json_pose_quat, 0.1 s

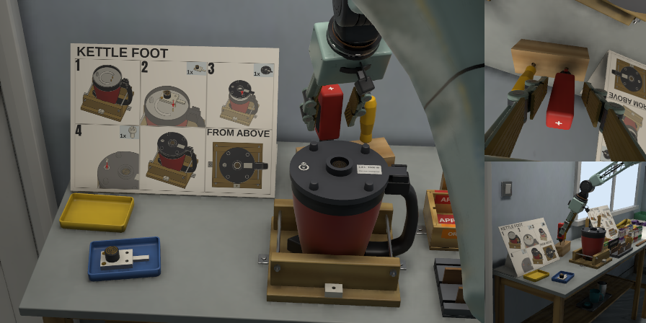R 1120 240 181, 41 9 -91, -24 97 -1, 67. Camera -153 309 1007, 80 7 -59, 7 -100 -1
{"arm": {"position": [1.120, 0.240, 0.181], "rotation": [0.212, -0.119, 0.970, 0.022], "gripper": 0.067}}

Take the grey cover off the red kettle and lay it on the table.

{"arm": {"position": [1.087, 0.235, 0.216], "rotation": [0.208, -0.111, 0.972, 0.020], "gripper": 0.062}}
